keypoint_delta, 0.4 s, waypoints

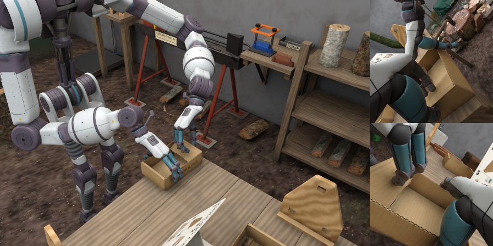R -79 950 907, 9 99 -9, 72 -13 -68, 119, tips 21 -39 135, 30 156 134, 5 152 138. L 29 904 999, 20 92 -34, 67 12 73, 36, tips 21 -30 153, 30 -87 155, 6 -85 154. Base. Camera 1772, 1 62 79, 100 -1 0

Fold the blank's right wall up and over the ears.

R499507500498499500501500502t499503502i500492505m500500500 L486518477532489561526522554t500500500i501500500m500499500
